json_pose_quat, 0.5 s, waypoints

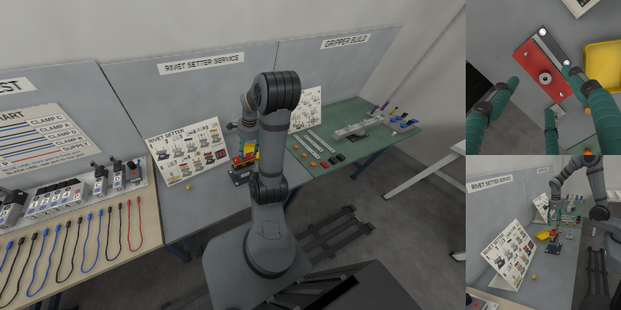R 479 -142 218, 1 -1 -100, 100 6 1, 76. Camera 10 137 823, 60 -26 -75, -40 -92 0
{"arm": {"position": [0.479, -0.142, 0.218], "rotation": [0.006, 0.686, 0.727, 0.002], "gripper": 0.076}}

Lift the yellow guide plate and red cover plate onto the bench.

{"arm": {"position": [0.480, -0.135, 0.174], "rotation": [0.002, 0.702, 0.712, 0.000]}}
